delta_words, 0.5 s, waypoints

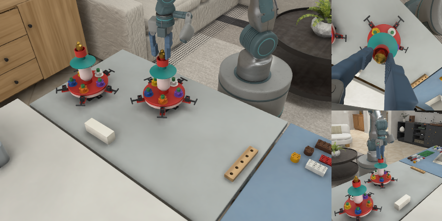R -18 640 1037, 0 100 0, 94 0 -33, 35. Base. Camera 1640, -2 67 74, 100 3 0

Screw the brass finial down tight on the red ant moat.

R left 2 away 3 ccw 8 close 35 B500500500
